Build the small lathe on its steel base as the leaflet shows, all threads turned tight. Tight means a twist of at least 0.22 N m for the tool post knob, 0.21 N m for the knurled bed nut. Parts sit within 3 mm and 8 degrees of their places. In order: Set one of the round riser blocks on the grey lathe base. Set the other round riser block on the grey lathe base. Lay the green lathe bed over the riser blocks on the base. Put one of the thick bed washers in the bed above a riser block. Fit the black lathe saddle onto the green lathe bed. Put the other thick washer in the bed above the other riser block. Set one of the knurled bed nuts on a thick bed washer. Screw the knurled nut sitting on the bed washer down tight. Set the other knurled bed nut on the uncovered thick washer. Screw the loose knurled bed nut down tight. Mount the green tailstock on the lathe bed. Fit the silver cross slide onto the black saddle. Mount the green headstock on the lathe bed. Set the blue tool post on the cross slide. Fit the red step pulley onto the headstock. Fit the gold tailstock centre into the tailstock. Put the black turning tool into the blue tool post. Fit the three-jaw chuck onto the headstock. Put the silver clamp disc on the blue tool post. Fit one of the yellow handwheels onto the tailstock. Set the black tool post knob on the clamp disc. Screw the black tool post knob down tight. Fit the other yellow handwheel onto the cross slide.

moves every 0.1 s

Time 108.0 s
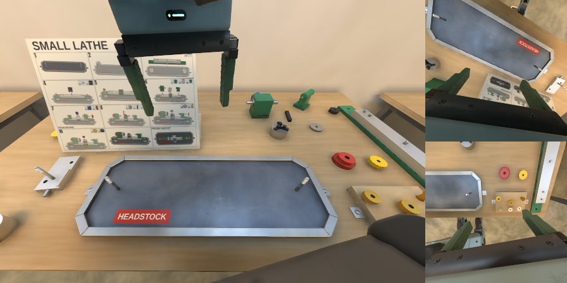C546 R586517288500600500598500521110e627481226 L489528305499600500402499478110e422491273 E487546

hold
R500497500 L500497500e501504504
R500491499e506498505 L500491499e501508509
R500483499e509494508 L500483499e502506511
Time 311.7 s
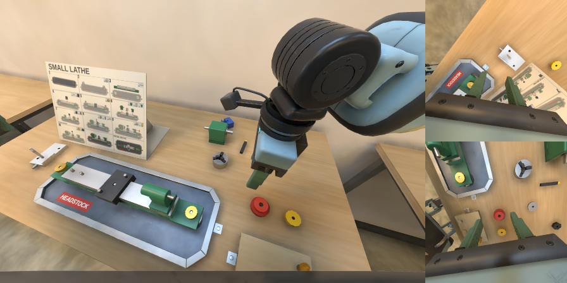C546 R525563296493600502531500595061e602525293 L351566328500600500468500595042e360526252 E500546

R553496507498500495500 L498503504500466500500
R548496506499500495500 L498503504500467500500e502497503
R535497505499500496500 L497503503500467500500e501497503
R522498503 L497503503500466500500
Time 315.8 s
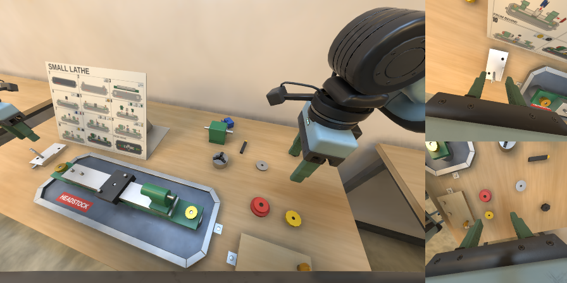C546 R545561299500600500531500595061e617526282 L343583341500600500598500480050e368528267 E500546

L499506500e500503500
L500501500
hold
hold
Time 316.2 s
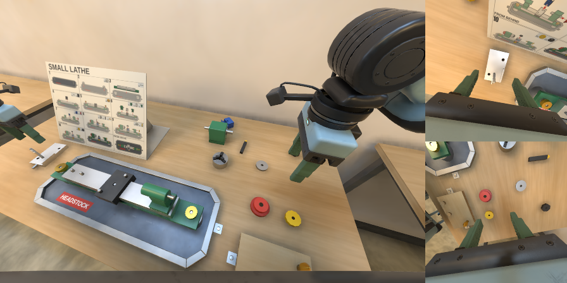C546 R545561299500600500531500595061e617526282 L343584341500600500598500480074e367529268 E500546

hold
L499507497
L499515496
L499524497
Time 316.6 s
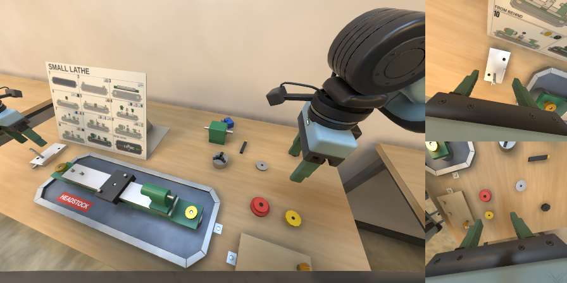C546 R545561299500600500531500595061e617526282 L343588340500600500598500480074e367530267 E500546

L499529499500499500500
L499532500
L500531500
L501525500
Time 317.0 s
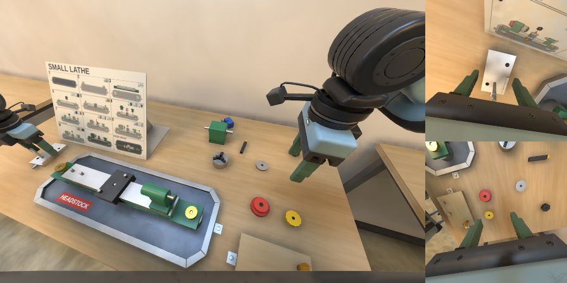C546 R545561299500600500531500595061e617526282 L343602339500600500598500481074e367536267 E500546

L500519500
L500511500
L500505500
hold
hold
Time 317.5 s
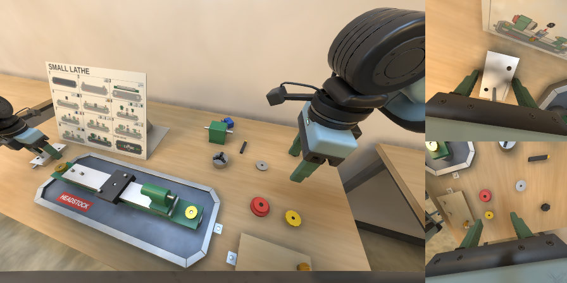C546 R545561299500600500531500595061e617526282 L343606340500600500598500481074e367538267 E500546

hold
L500501500500500500460
L500501500500500500460
L500501500500500500460
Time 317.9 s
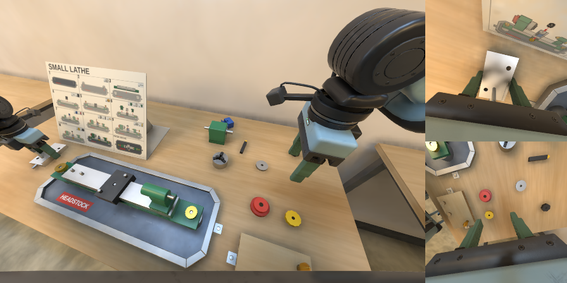C546 R545561299500600500531500595061e617526282 L343606340500600500598500481056e367538267 E500546

L500501500500500500460
L500501500500500500490
L500501500499500500490
L500501500499500500490
hold
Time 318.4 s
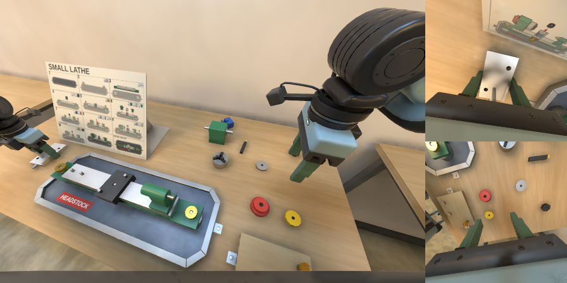C546 R545561299500600500531500595061e617526282 L342606340500600500598500481056e367538268 E500546

hold
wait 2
L500491500
L501480500500502500500
L506471498501512500500e495484493
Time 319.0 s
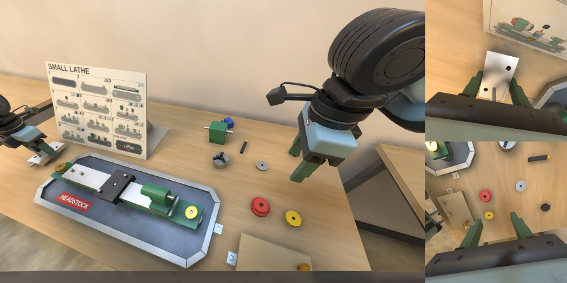C546 R545561299500600500531500595061e617526282 L343602339500600500598500480056e367537267 E500546

L511468495500522500500e494483488
L514474494500529500500
L516484493500533500500
L516488494500534500500
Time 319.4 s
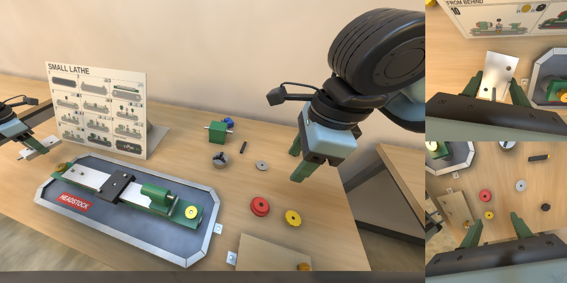C546 R545561299500600500531500595061e617526282 L348592337500600500582500443056e364532262 E500546

L516492493500534500500
L516493494500534500500
L516493494500533500500
L516494493500533500500e496497493
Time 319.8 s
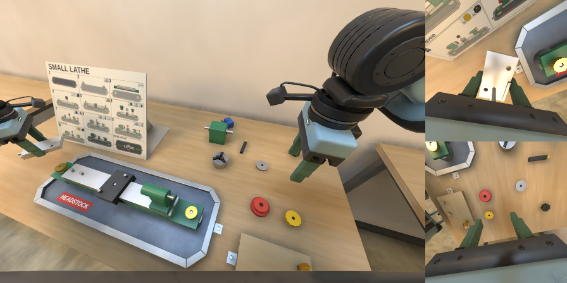C546 R545561299500600500531500595061e617526282 L355589335500600500544500410056e362532258 E500546

L516495493500534500500e496497492
L516495493500534500500e497498493
R500500500 L516496493500533500500e497500494
L516495494500534500500e498499494
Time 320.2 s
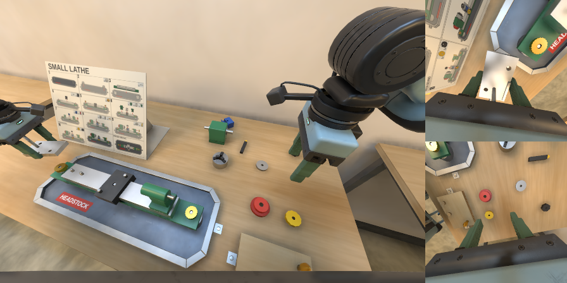C546 R545561299500600500531500595061e617526282 L362587332500600500496500400056e360531254 E500546

L516496493500534500500e497500495
L516495493500534500500e498500495
L516495493500534500500e499500495
L516495494500534500500e499499496
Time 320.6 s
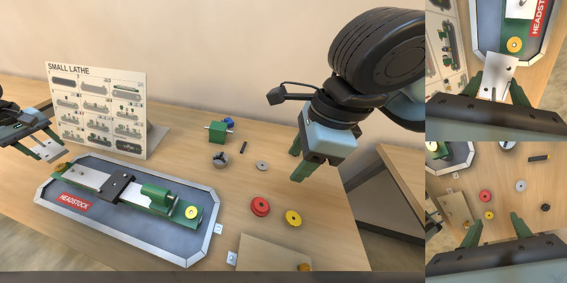C546 R545561299500600500531500595061e617526282 L369585329500600500448500415056e359531252 E500546

L516495494500534500500e499499497
L516495493500533501500e499499497
L517495493500534501500e499499497
L517495493500534500500e499499497
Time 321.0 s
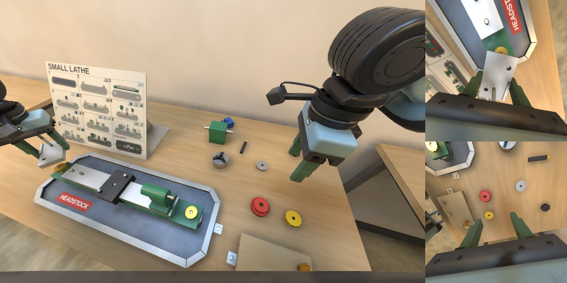C546 R545561299500600500531500595061e617526282 L375584326500600500416500445056e359530251 E500546

L516495494500534500500
L516495494500534500500
L515496494500531500500
L509497496500519500500
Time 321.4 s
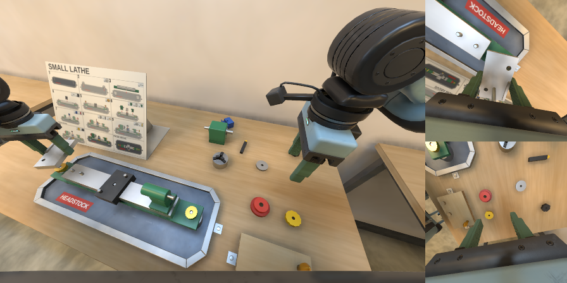C546 R545561299500600500531500595061e617526282 L383582323500600500400500498056e358531250 E500546

L503498498500507500500
hold
hold
L507498497500514500500
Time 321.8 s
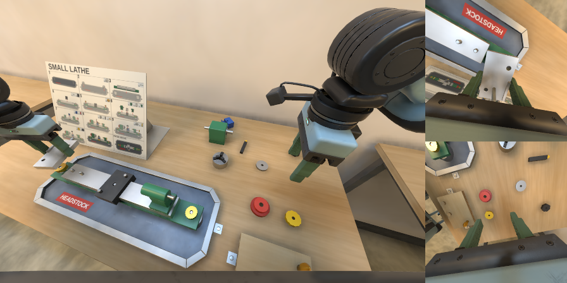C546 R545561299500600500531500595061e617526282 L383582323500600500400500504056e358531250 E500546

L514496495500528500500
L517495493500534501500
Re500500501 L516495494500534500500e500496500
L516495494500534500500e500496500
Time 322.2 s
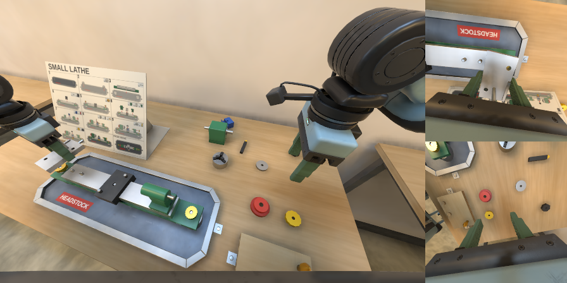C546 R545561299500600500531500595061e617526282 L389580320500600500409500542056e358530250 E500546

L516495493500534500500e501497501
L517495493500534500500
L516495493500534500500
L516495494500534500500
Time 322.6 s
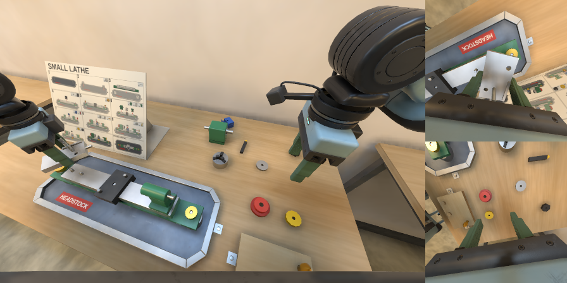C546 R545561299500600500531500595061e617526282 L396578317500600500446500584056e359529250 E500546

L516496493500533501500
L517495493500534501500
L517495493500534500500e502496503
L516495494500534500500e501495502
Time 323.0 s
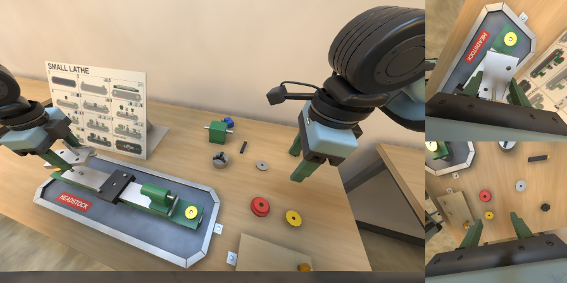C546 R545561299500600500531500595061e617526282 L404576314500600500494500600056e359528252 E500546

L516495494500534500500e502496504
L516495493500534500500e502497504
L516495493500533500500
L516495493500534500500
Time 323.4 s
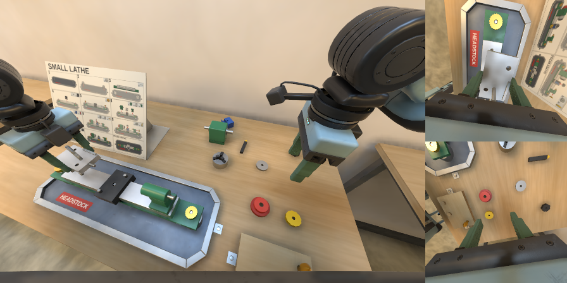C546 R545561299500600500531500595061e617526282 L410574311500600500543500590056e360527254 E500546

L516496494500534500500
L517495494500534500500
L517495493500534500500
L516495493500534500500e504494506
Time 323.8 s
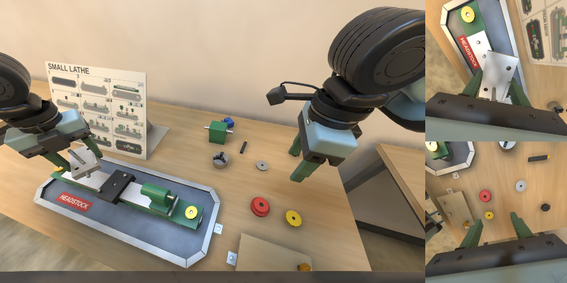C546 R545561299500600500531500595061e617526282 L417573309500600500582500558056e362527256 E500546

L515496493500533500500
L516495494501533500500
L515496494501531500500
L511497495500523500500
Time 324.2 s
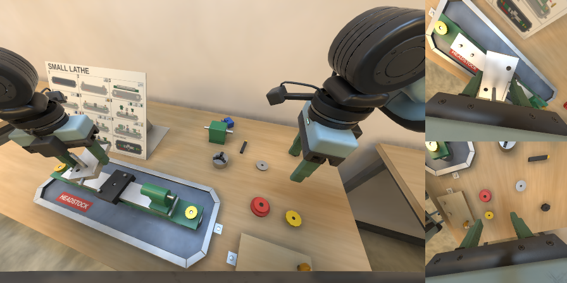C546 R545561299500600500531500595061e617526282 L424571306500600500599500513056e363525259 E500546

L507497497500515500500
L504498499500507500500
L501499500500502500500
hold
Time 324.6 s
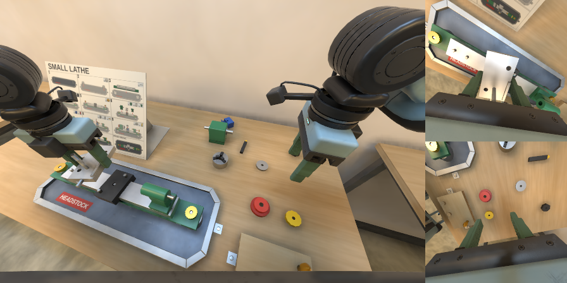C546 R545561299500600500531500595061e617526282 L426571305500600500600500499056e364525260 E500546

hold
B499501499
B495505491
B486512476
L499499498 B477520460
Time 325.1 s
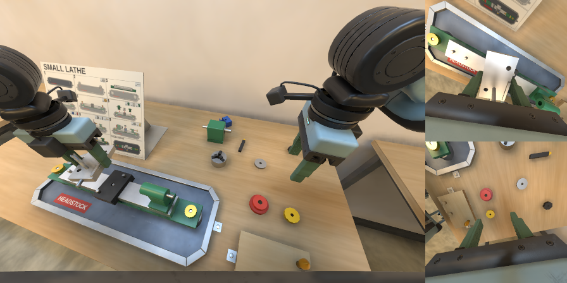C546 R544561299500600500531500595061e617526281 L426571305500600500600500499056e363525259 E500546

B469528447
B465532440
R498499499500500500500 B464533439
B467531442
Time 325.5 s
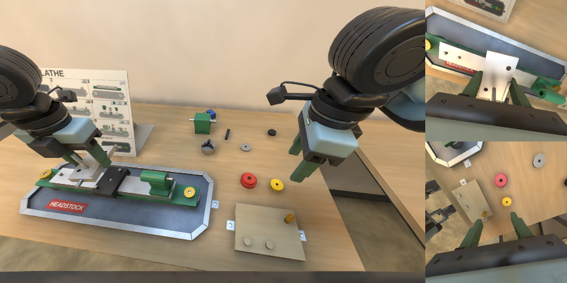C546 R545561299500600500531500595061e617526282 L426571305500600500600500499056e364525261 E500546

B472525451
R501501501 B481517466
B490508483
hold
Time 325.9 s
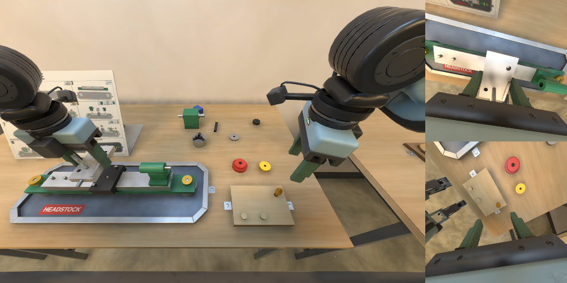C545 R545561299500600500531500595061e618526283 L426571305500600500600500499056e364525261 E500546

hold
hold
hold
hold
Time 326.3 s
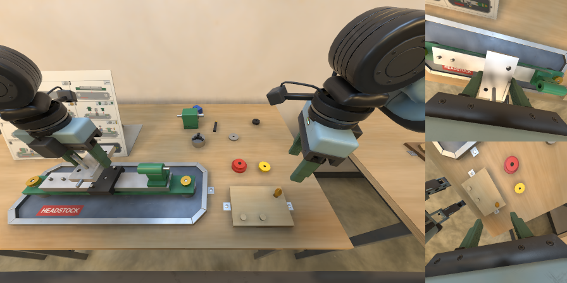C546 R545561299500600500531500595061e617526282 L426571305500600500600500499056e364525260 E500546

hold
hold
L499506497
L498512495
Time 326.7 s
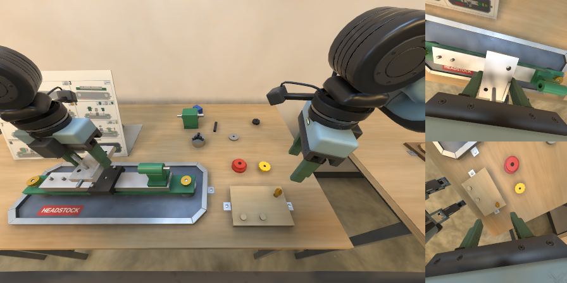C546 R545561299500600500531500595061e617526282 L426571305500600500600500499056e363525260 E500546

L498516496
L499516498
L500511499
L501504500
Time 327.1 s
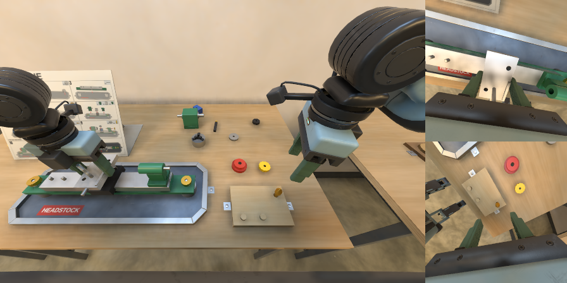C546 R545561299500600500531500595061e617526282 L425578303500600500600500499056e362528259 E500546

hold
L500500500
hold
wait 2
L500504500501500501500
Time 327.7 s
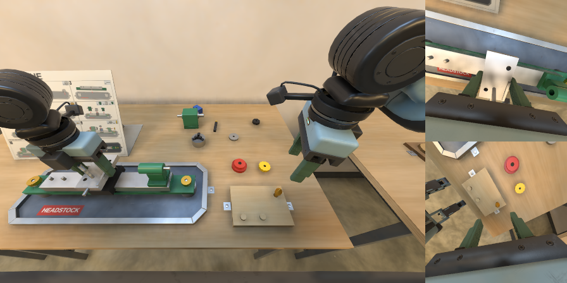C546 R545561299500600500531500595061e617526282 L425579304500600500600500499056e362528259 E500546

L500509499
L500511499
L500510500500499500500
L500509500
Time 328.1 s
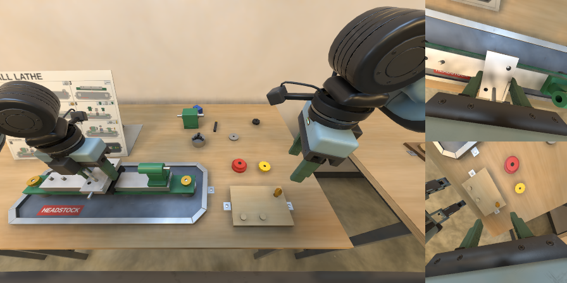C546 R545561299500600500531500595061e617526282 L425583303500600501600500500056e362530259 E500546

L500508500
hold
L500502500
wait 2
L500501500
L500501500500500500513
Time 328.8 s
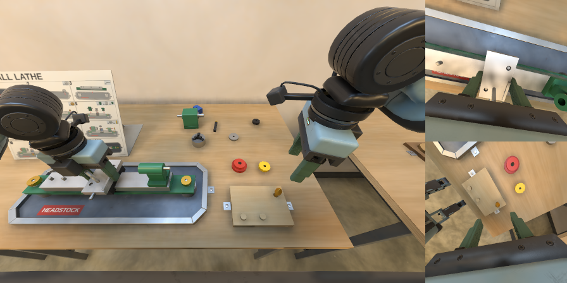C546 R545561299500600500531500595061e617526282 L425584303500600501600500500056e362530259 E500546

hold
hold
hold
R501500501 L500498500
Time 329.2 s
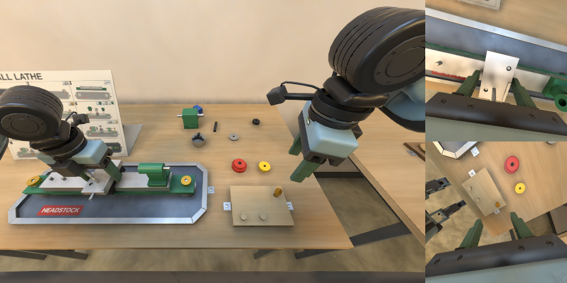C546 R545561299500600500531500595061e617526282 L425584303500600501600500500069e362531259 E500546

R505502509500499500500e503498497 L500492500
R510505519500497500500e506495494 L500483500
R516509532500495500500e507500494 L501470500
R522511542500494500500 L501460500e503483501
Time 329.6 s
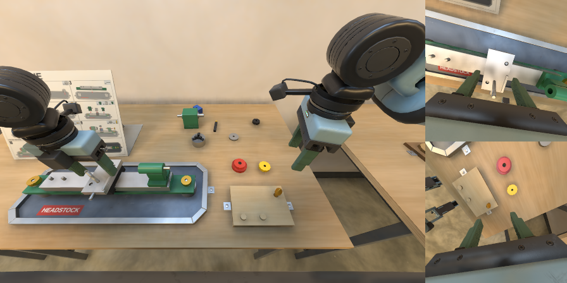C546 R550564309500600500526500597061e619525280 L426575303500600501600500500069e363528259 E500546

R525513547500493500500 L500459500
R526513548501493500500 L500464499
R525514549501493500500 L500474499499500500500
R525513548501493500500 L500484500
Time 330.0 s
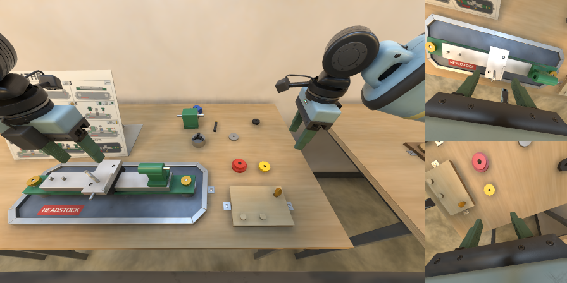C546 R561569329500600499516501599061e620530281 L425561303500600500600500500069e364522260 E500546

R525513549501493500500e493505507 L500493500
R525513549501493500500e489503510 L500498500
R525513549501493500500e485503513
R525513548501493500500e483503513
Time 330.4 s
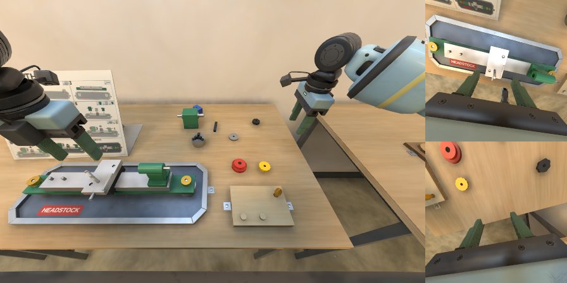C546 R572575349500600499506501600061e615532285 L425560303500600500600500500069e364522260 E500546

R524513546501493500500e479503516
R521511542501494500509e477502516
R515509531501495499500
R509504519
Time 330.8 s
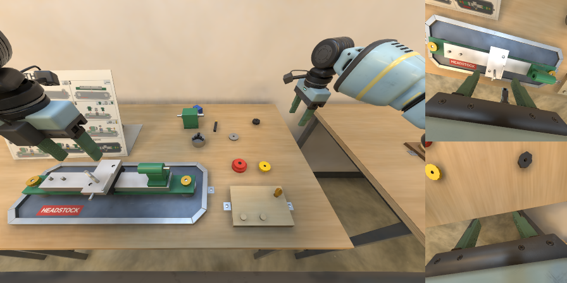C546 R580579364500600499497501600070e606533291 L425560303500600500600500500069e364522260 E500546

R504502509501499500500
R501501503
hold
hold
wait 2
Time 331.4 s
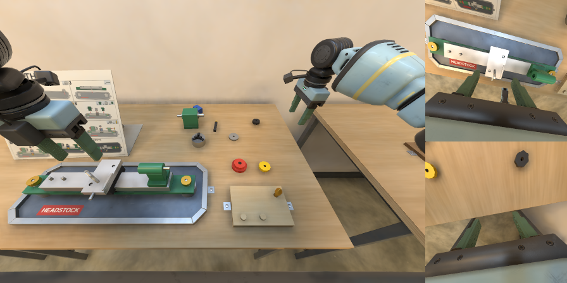C546 R581580365500600500497500600070e604533292 L425560303500600500600500500069e364522260 E500546

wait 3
B501503500
B501506500
L498501501 B502510500
B502513500
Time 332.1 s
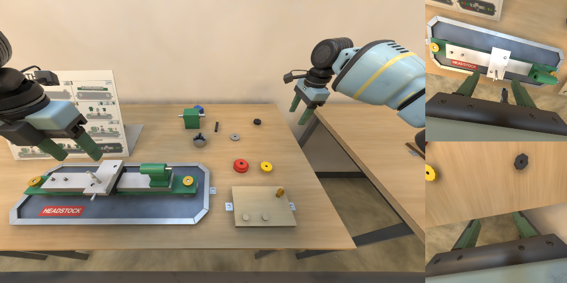C546 R581580365500600500497500600070e604533292 L425560303499600500600501500069e364522260 E500546

B503516500
B503518500
B504521500
B504524500
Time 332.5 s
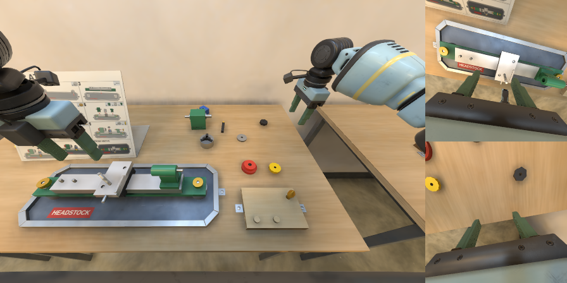C546 R581580365500600500497500600070e604533292 L425560303499600500600501500069e364522260 E500546

B505527500
B505529501
L500500500 B506531501
B506533500
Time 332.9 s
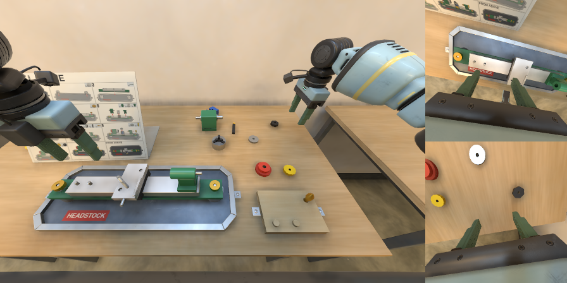C546 R581580365500600500497500600070e603533293 L425560303500600500600500500069e362522260 E500546

B506535500
B506536500
B507537500
B507539500
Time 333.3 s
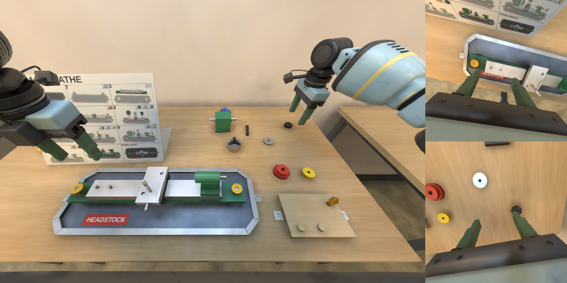C546 R581580365500600500497500600070e604533292 L425560303500600500600500500069e364522260 E500546

B507540500
B507540500
B507540500
B507540500
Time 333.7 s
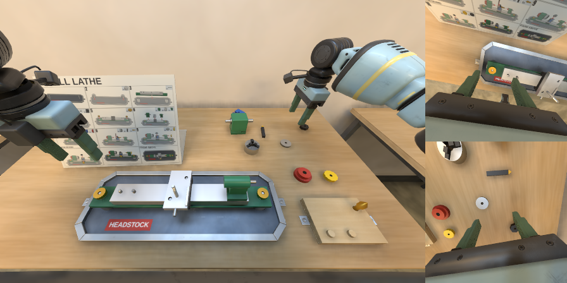C546 R581580365500600500497500600070e605533292 L425560303500600500600500500069e364522260 E500546

B507540500
B507539500
B507537500
B506536500
